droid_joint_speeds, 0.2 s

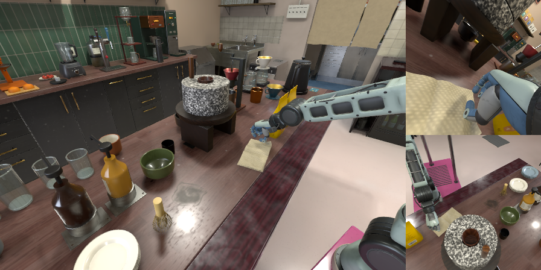R joints -7 -5 -2 124 -8 18 10, 767 -18 943, 10 0 -100, 99 4 10, 10, tips 14 23 90, 15 55 92, 6 36 63, -8 34 55, -18 33 50. Camera 323 547 1406, 71 -45 -54, -54 -84 -1

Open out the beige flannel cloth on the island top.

[-0.46, 0.10, -0.62, -0.07, 1.73, 0.03, -2.27, 0.88, 0.000, 0.000, 0.000, 0.000, 0.000, 0.000, 0.000, 0.000, 0.000, 0.000, 0.000, 0.000, 0.000, 0.000, 0.000]
